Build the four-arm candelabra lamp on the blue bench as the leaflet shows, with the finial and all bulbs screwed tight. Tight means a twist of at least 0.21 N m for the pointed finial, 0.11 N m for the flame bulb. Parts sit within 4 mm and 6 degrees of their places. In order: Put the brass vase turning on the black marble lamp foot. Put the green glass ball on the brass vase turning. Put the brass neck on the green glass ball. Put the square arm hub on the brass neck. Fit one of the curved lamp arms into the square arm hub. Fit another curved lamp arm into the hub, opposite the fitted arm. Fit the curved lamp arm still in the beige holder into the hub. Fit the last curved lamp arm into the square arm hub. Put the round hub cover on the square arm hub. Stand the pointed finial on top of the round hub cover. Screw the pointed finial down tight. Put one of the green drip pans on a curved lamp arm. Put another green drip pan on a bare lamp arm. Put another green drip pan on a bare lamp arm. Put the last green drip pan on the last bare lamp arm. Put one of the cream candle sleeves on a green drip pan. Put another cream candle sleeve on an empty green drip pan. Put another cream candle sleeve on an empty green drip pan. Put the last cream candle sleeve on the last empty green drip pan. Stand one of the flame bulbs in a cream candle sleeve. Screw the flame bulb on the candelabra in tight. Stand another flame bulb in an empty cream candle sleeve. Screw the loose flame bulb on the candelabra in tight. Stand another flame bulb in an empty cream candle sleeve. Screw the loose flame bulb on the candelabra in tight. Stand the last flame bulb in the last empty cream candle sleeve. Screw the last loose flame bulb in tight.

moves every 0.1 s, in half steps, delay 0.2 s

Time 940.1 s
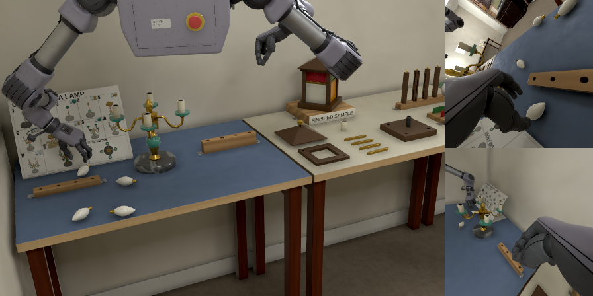C523 R535615704475594478424495564000t515541624i521552625m505549625r488541560l473539555e591599628 L363689674510594533405500530050t515486624i523421625m505421625r489460566l473462559e357603603

L505566516
L505550510
L502534504498500502500
L502522502
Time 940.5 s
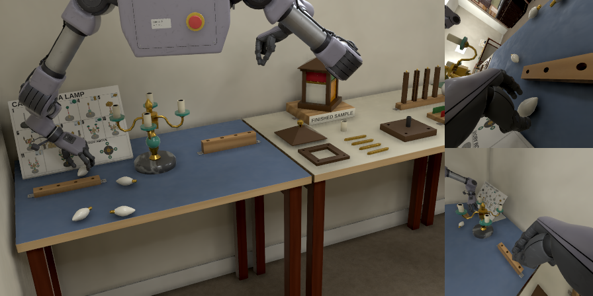C523 R535615704475594478424495564000t515541624i521552625m505549625r488541560l473539555e591599628 L363701677511594533405501530050t515486624i523421625m505421625r489460566l473462559e366611612

hold
hold
hold
hold
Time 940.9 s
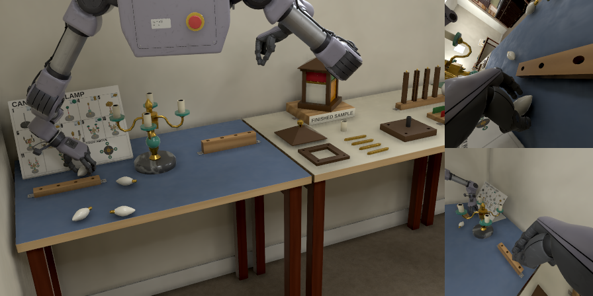C523 R535615704475594478424495564000t515541624i521552625m505549625r488541560l473539555e591599628 L364704677510594532405500530050t515486624i523421625m505421625r489460566l473462559e368612614

Lt500498500i500502500m500502500
Lt500495500i500505500m500506500
Lt500491500i499508500m500509500
Lt500489500i499510500m500510500
Lt500489500i499511500m500511500
Lt500490500i499510500m500506500
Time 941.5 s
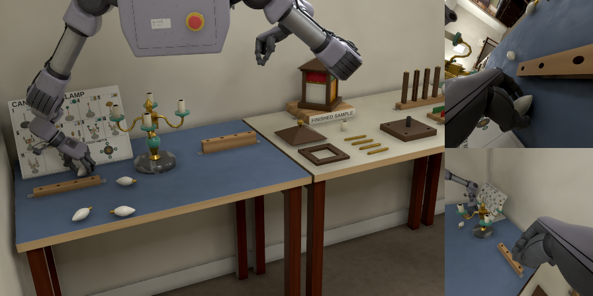C523 R535615704475594478424495564000t515541624i521552625m505549625r488541560l473539555e591599628 L364704677510594532405500530037t515479625i523427625m505428626r489460566l473462559e368612614

Lt500500499i500501500m500502499
Lt501491498i500502499m500504498r500500499l500500499
Lt502483495i500506498m500508497r500500497l500500497
Lt502477493i499509497m500511496
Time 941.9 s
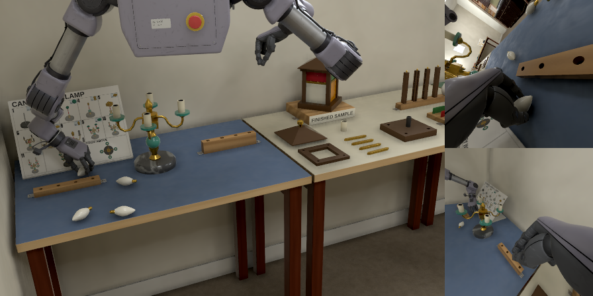C523 R535615704475594478424495564000t515541624i521552625m505549625r488541560l473539555e591599628 L364704677510594532405500530028t515476625i522433626m505433626r489460566l473462559e367612614

Li499510497r500500497
Lt502478494i499511497m500513496r500500497l500500498
Lm500513495l500500498
Lr500500497l500500498
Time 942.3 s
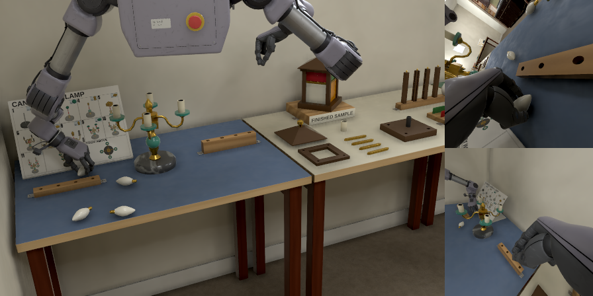C523 R535615704475594478424495564000t515541624i521552625m505549625r488541560l473539555e591599628 L364704677510594532405500530026t515473624i522433625m505432626r489460562l473462556e367612614

Lt502478493r500499497l500499498
L500494500
L500464502494496498500r500499498l500499498
L500434504486492495500
